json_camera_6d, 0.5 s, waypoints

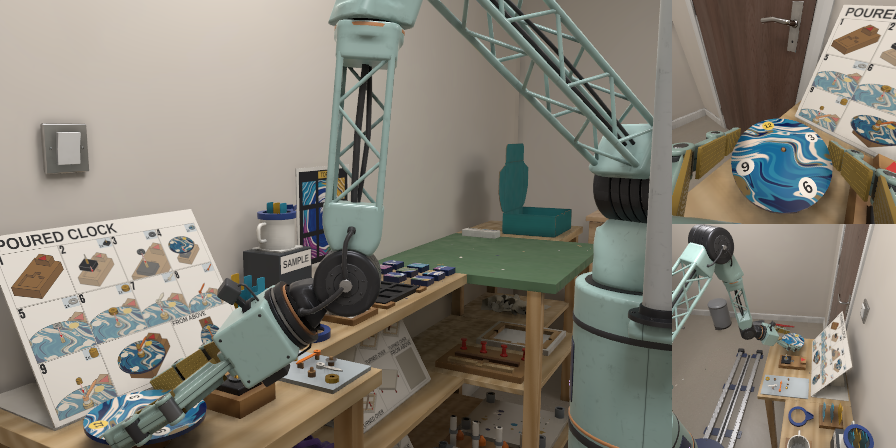R -265 254 854, -83 54 12, 5 -14 99, 156. Camera 1212, -1 -99 -14
{"arm": {"position": [-0.265, 0.254, 0.854], "rotation": [-0.552, -0.829, -0.091, 0.048, -0.140, 0.989], "gripper": 0.156}}

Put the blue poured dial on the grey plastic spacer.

{"arm": {"position": [-0.262, 0.223, 0.855], "rotation": [-0.545, -0.837, -0.037, 0.147, -0.139, 0.979], "gripper": 0.148}}
